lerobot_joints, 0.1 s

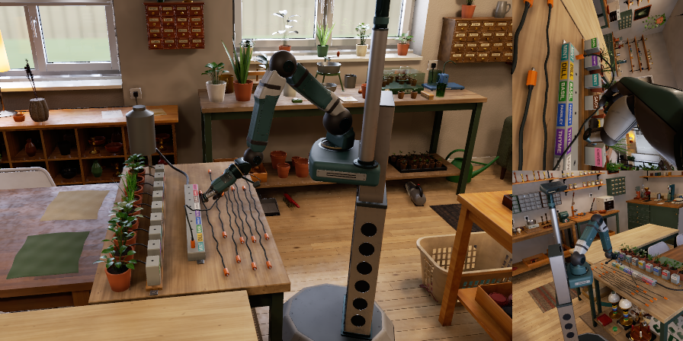R joints -35 40 128 -45 -42, 504 298 119, 58 -9 -81, 37 91 17, 18, tips 17 24 106, 17 70 107, 6 43 74. Torso joints 715. Base. Camera -10 1789 909, 20 -90 -39, -98 -22 1
{"j1.pos": -35.1, "j2.pos": 39.9, "j3.pos": 127.9, "j4.pos": -44.9, "j5.pos": -42.3, "grip.pos": 18, "thumb_x.pos": 17.1, "thumb_y.pos": 24.0, "thumb_z.pos": 106.3, "index_x.pos": 16.8, "index_y.pos": 70.3, "index_z.pos": 107.5, "middle_x.pos": 6.3, "middle_y.pos": 43.2, "middle_z.pos": 74.4, "t1.pos": 715.4, "forward.pos": 0.0, "left.pos": 0.0, "turn_left.pos": 0.0}

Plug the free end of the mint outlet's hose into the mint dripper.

{"j1.pos": -27.5, "j2.pos": 36.8, "j3.pos": 130.7, "j4.pos": -40.2, "j5.pos": -35.9, "grip.pos": 19, "thumb_x.pos": 16.8, "thumb_y.pos": 23.5, "thumb_z.pos": 106.6, "index_x.pos": 17.3, "index_y.pos": 70.5, "index_z.pos": 107.5, "middle_x.pos": 6.4, "middle_y.pos": 43.3, "middle_z.pos": 73.9, "t1.pos": 715.4, "forward.pos": 0.2, "left.pos": 0.0, "turn_left.pos": 0.0}
